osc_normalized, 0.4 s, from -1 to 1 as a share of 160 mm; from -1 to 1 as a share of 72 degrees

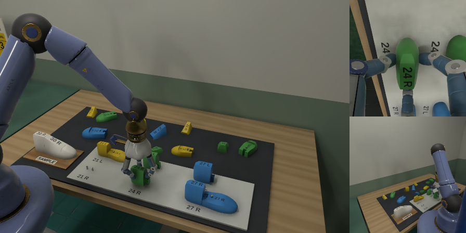R 352 -295 69, 1 1 -100, 86 -52 0, 37, tips 0 -26 146, 23 13 147, -23 14 146. Base. Camera -279 -655 731, 80 29 -52, 34 -94 0

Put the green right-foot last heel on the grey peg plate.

[0.000, -0.003, -0.069, 0.000, 0.000, 0.000, 0.68, 0.000, 0.000, 0.000, 0.000, 0.000, 0.000, 0.000, 0.000, 0.000, 0.000, 0.000, 0.000]
